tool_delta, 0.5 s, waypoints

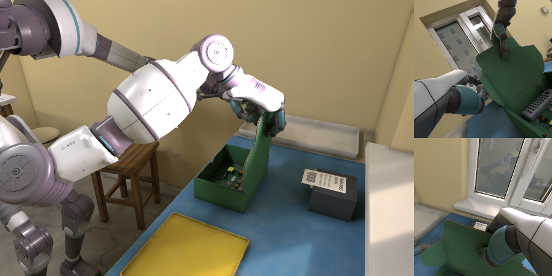R 160 329 698, 18 93 33, 90 -1 -44, 0, tips 22 49 153, 29 66 154, 6 66 153. L 171 422 899, 45 78 -43, -56 62 55, 0, tips 45 -96 117, 39 -138 149, 7 -50 80. Base. Camera 554, 0 46 89, 100 -1 0

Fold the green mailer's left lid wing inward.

R497502507501499500500t503523491i500484493m501495498 L554516532521493493500t501499500i502505502m500500500 B500500500
